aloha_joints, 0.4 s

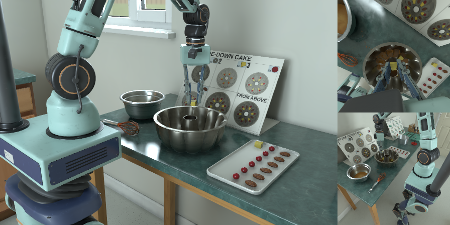R joints 20 20 15 109 -7 51 -48, 472 -61 149, 0 -1 -100, 72 -69 0, 23. Torso joints 380. Base. Camera -386 -697 473, 71 62 -34, 66 -75 0
[0.352, 0.351, 0.260, 1.908, -0.123, 0.897, -0.833, 0.17, 0.380, 0.000, 0.000, 0.000]

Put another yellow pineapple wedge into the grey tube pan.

[0.350, 0.377, 0.298, 1.938, -0.144, 0.850, -0.958, 0.15, 0.380, 0.000, 0.000, 0.000]
